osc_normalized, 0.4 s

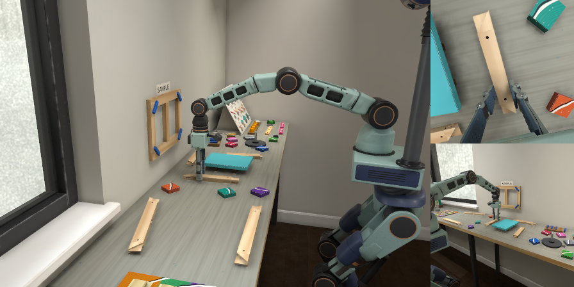R 684 165 826, -1 1 -100, -17 99 1, 33. Base. Camera 136 1429 1362, 34 -90 -28, -93 -36 1

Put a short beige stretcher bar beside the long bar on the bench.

[-0.002, 0.002, 0.262, 0.000, 0.001, 0.014, 0.66, 0.000, 0.000, 0.000]
